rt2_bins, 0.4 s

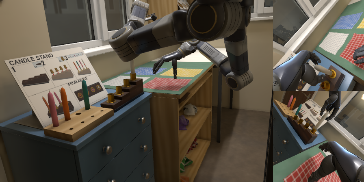R 437 -331 842, 27 14 -95, 84 45 31, 96, tips 15 -12 123, 21 106 124, 4 106 125, -13 107 122, -28 104 102. L 553 -181 974, 2 -2 -100, -91 42 -2, 41, tips 15 -19 125, 23 -75 126, 6 -74 125, -10 -42 61, -21 -39 55. Base. Camera -28 791 1121, 48 -83 -29, -87 -48 -8

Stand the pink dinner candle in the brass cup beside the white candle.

0 128 128 128 128 128 128 0 128 128 128 128 128 128 128 128 128 128 128 128 128 128 128 130 137 162 128 128 128 142 128 128 128 128 128 127 128 128 128 128 128 130 128 128 129 128 128 128
